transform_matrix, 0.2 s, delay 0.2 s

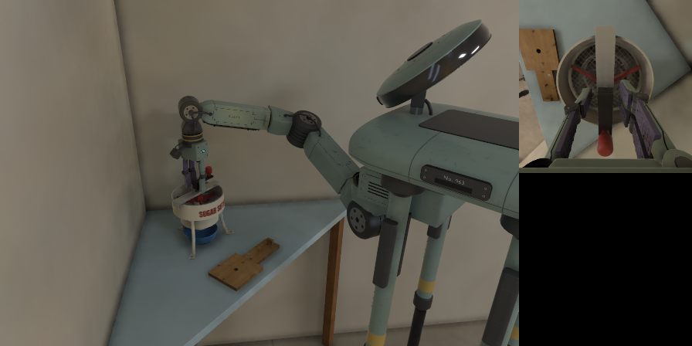R 751 206 218, 0 0 -100, 99 12 0, 42. Base. Camera -229 868 800, 65 -63 -43, -70 -72 -1
matrix: -0.115 0.993 0.000 0.751 0.993 0.115 -0.001 0.206 -0.001 0.000 -1.000 0.218; gripper: 0.042
base: 0.000 0.000 0.000

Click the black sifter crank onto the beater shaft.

matrix: -0.115 0.993 -0.001 0.751 0.993 0.115 -0.001 0.206 -0.001 -0.001 -1.000 0.224; gripper: 0.044
